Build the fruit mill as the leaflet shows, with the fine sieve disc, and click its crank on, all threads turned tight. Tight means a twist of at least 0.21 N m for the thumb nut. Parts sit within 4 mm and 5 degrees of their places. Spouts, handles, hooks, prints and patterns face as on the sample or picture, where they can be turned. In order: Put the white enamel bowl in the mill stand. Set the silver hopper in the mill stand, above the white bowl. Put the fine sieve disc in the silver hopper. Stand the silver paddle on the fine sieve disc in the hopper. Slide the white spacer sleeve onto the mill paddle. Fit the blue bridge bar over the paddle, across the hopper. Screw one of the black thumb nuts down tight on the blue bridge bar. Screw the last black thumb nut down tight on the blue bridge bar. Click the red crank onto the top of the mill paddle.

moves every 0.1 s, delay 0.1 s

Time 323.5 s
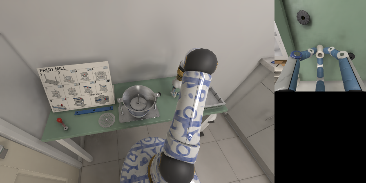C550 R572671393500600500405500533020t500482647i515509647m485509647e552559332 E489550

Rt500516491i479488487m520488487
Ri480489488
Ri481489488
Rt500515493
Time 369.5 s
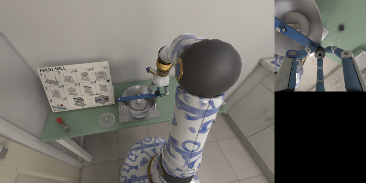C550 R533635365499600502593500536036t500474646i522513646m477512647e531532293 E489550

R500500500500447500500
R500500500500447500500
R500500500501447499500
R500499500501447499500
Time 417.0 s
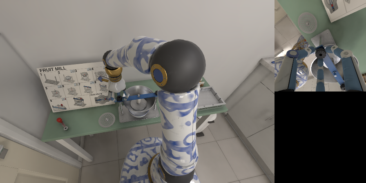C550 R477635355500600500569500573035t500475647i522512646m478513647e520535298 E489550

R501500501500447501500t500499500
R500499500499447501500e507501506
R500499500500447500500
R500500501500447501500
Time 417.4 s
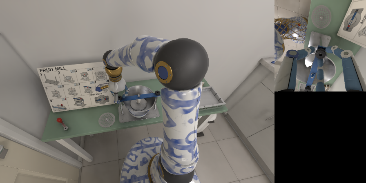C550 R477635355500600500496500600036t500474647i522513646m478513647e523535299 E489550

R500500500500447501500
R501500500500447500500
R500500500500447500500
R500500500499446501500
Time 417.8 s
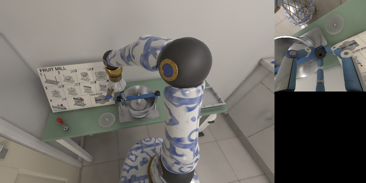C550 R477635355500600500425500566036t500474647i522513646m478513647e525535301 E489550

R500500500499446501500
R500499500500447501500
R500499500501447500500e509502506
R500500500500447500500
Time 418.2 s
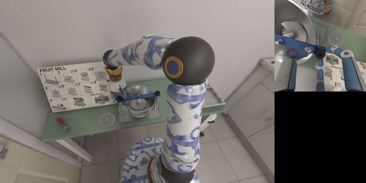C550 R477635355500600499400500492036t500474647i522513646m478513647e527536303 E489550

R501500500500447500500
R500500500500447501500
R500500500500447501500
R501500500500447500500
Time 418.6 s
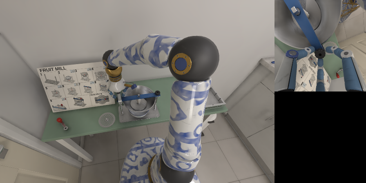C550 R477635355500600500437500423036t500474647i522513646m478513647e531537306 E489550

R501500500500447500500t500503500i498499500m502498500
R500500500499447501500t500505500i496498500m504497500
R500500501499451501500t500505500m504497500
R501500500500470500500t500505500i496497500m505497500
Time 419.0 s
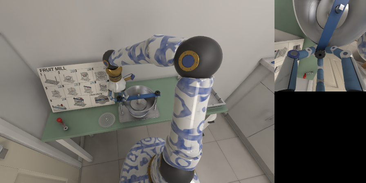C550 R477635355500600499511499401030t500477647i520512646m480511647e535539310 E489550

R500499500501493500500t500505500i496497500m501500500
R500500499500520500500t500500499i496497500
R500500499500542500500t500505498i495497498m508497497
R500500499500552499500t500512494i486493492m517490491
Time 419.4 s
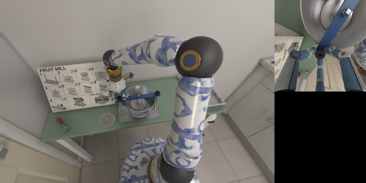C550 R477635355500600499507499400027t500479647i518509647m481511647e536539311 E489550

R500500500500554499500t500520490i477489485m525484484
R500500500500554500500t500524488i473487482m528482481
R500499500500554500500t500522488
R500499500500554499500m527482482
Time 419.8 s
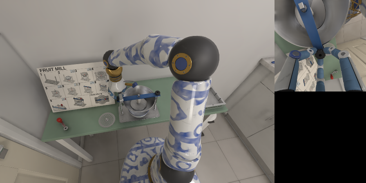C550 R477635355500600499432500426023t500481646i517509646m483511646e531537306 E489550

R499499500500553499500
R500499500500553499500
R500499500500554499500
R500499500500554499500
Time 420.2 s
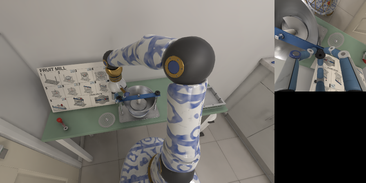C550 R477635355500600499400500498023t500481646i517509646m483511646e528536303 E489550

R500499500500553499500i473487482m526481482
R500499500500553499500
R500499500500554500500
R500499500500554500500
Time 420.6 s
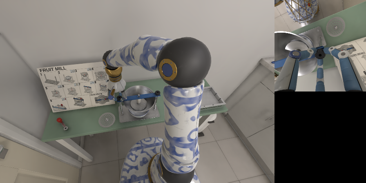C550 R477635355500600499430501571023t500481646i516509646m482510646e525535301 E489550

R501499500500554499500
R501499500500553499500
R501499500500553499500
R501499500500554499500
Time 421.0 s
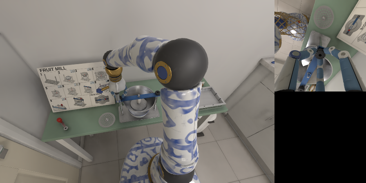C550 R477635355500600500502500600023t500481646i516509646m482510646e522535299 E489550

R501499499500554499500
R501499499500553500500
R501499499500553499500
R501499499500554499500e499500499
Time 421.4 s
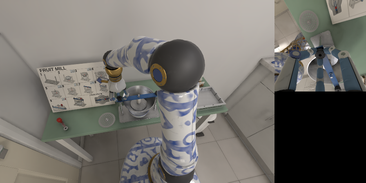C550 R477635355500600500574500567023t500481646i516509646m482510646e520535298 E489550

R500500499500553499500t500522489i473488482m526481482
R500499498500546500500
R500499498500538500500
R500499498500533499500
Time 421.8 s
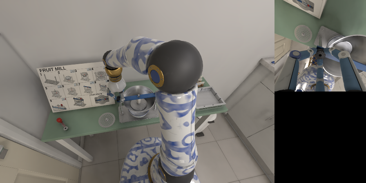C550 R477635355500600500600500500023t500481646i516510646m482509646e519535297 E489550

R500499498500529499500
R500500498500526500500
R500499498500524500500
R499499498500521500500
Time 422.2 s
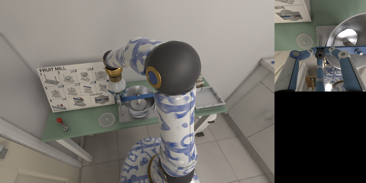C550 R477635355500600500591500458023t500481646i516510646m482509646e518535296 E489550

R499500498500518500500
R499499498500514500500
R499499498499511499500
R499499498499506499500
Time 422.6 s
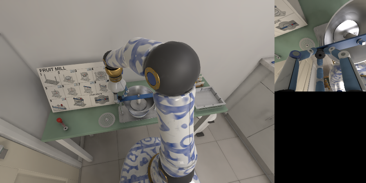C550 R477635355500600500578500437023t500481646i516510646m482509646e518535296 E489550

R499499498500502500500
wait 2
Rt500517492i479490488m520485488
Rt500506498i492496497m507495497
Rt500499500i500501500m499500500
Rt500499500i501501500m499500500
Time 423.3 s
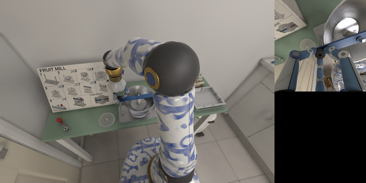C550 R477635355500600500575500434025t500480647i517509646m482510647e517535296 E489550

Rt500499499i501501499m498501499
Rt500498499i501501499
Rt500496499i501502499m497502500
Rt500497500i501502499
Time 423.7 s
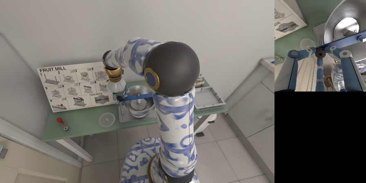C550 R477635355500600500575500434030t500477646i520511646m480511646e517535296 E489550

hold
hold
R500500500500497500500i501500501
R500500500500481500500i501500501
R500500500500463500500t500499500i501500501m500501500
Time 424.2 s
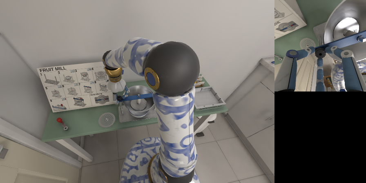C550 R477635355500600500576500435034t500475646i521513646m478512647e517535296 E489550

R500500500500455501500
R501500500500454501500
R500500500500454501500
R500500500500454500500
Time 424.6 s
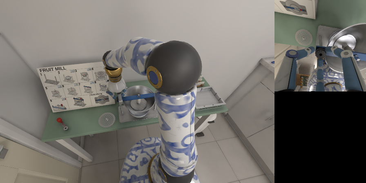C550 R477635355500600500600500491036t500474646i522513646m478513647e519535297 E489550

R500499501500454500500
R500499500500454501500
R500500500499454501500
R501500500500454500500t500502500i498499500m502499500
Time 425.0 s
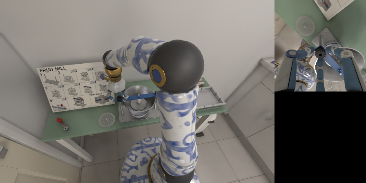C550 R477635355500600500582500557036t500474646i522513646m478513647e520535297 E489550

R501500500500454500500t500504500i496498500m504498500
R500500500500457501500i496498500
R500500500500473501500t500504500i496497500m504497500
R500500500500490500500t500504500i496497500m504497500
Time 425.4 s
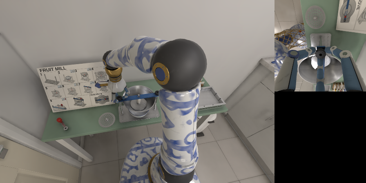C550 R477635355500600500528500596030t500477646i519512647m481511647e522535299 E489550

Rt500504501i500499500m500500499
Rt500503499i494496497m506497497
Rt500511494i484490491m517491491
R500500500500502500500t500519489i475485484m526485484
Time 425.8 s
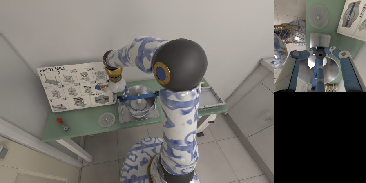C550 R477635355500600500519500598026t500480647i518511647m482510646e522535299 E489550

R500499500500509500500t500521489i472484482m528484482
R500499500500516500500t500520489
R500499500500519500500
R500499500500518500500i472486482
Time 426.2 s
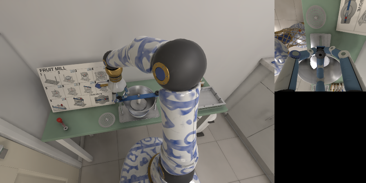C550 R477636355500600500535500594023t500481646i518509646m484510646e521535299 E489550

R499499500500516500500m525484483
R499499500500514500500
R500499500500513500500
R500499500500511500500
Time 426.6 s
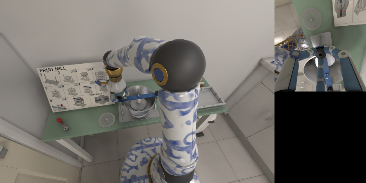C550 R477636355500600500556500583023t500481646i518509646m484511646e521535298 E489550

R499499500500509500500i471488482m524482483
R499499500500507500500
R500499500500505500500
hold
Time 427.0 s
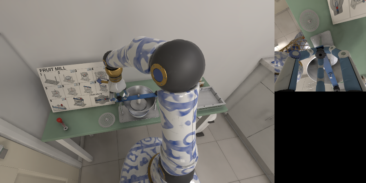C550 R477636355500600500565500576023t500481646i518508646m484511646e520535298 E489550

Ri470489482m524481483
hold
hold
hold
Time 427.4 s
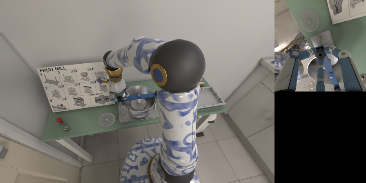C550 R477636355500600500566500575023t500481646i518509646m484510646e520535298 E489550

R499498500
hold
hold
R500498500500511500500t500521489i469489481m525480482
R500498500500520500500t500521488i469488480m525480480
